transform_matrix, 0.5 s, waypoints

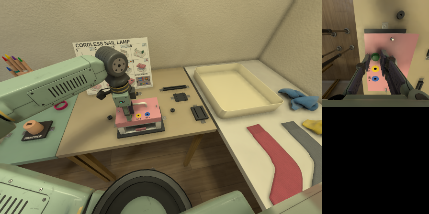R 592 3 121, 0 0 -100, 99 -14 0, 26. Base. Camera 230 -25 546, 63 -21 -75, -31 -95 0
matrix: 0.138 0.990 0.003 0.592 0.990 -0.138 -0.002 0.003 -0.001 0.003 -1.000 0.121; gripper: 0.026
base: 0.000 0.000 0.000

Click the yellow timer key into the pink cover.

matrix: 0.220 0.976 -0.004 0.616 0.976 -0.220 0.001 -0.002 0.000 -0.004 -1.000 0.169
